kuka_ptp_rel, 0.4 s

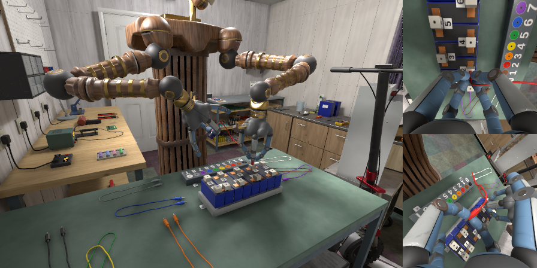R joints 83 76 -102 135 103 -58 43, 451 -159 256, -3 70 -71, 100 4 0, 6, tips 0 -13 162, 116 0 177, 0 13 162, -116 0 177. L joints 23 87 -105 109 81 -76 125, 569 -23 152, 0 -1 -100, -80 -60 0, 11, tips 0 16 179, 13 -1 179, 1 -15 180, -17 0 178. Torso joints 438. Base. Camera 1086 -664 529, -78 54 -33, 57 82 1

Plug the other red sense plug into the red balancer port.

R: PTP_REL {A1 0.00, A2 -0.12, A3 -0.24, A4 -0.10, A5 -0.20, A6 0.06, A7 -0.10}
R: GRIP(0.0)
L: PTP_REL {A1 1.26, A2 3.40, A3 4.55, A4 2.24, A5 4.70, A6 -2.85, A7 -1.13}
L: GRIP(30.6)
L: SET_thumb({thumb_x 0.0, thumb_y 8.6, thumb_z 0.2})
L: SET_index({index_x 10.1, index_y 0.0, index_z 0.1})
L: SET_middle({middle_x -1.1, middle_y -8.2, middle_z -0.6})
L: SET_ring({ring_x -6.7, ring_y 0.0, ring_z 1.1})
SET_torso({t1 2.0})
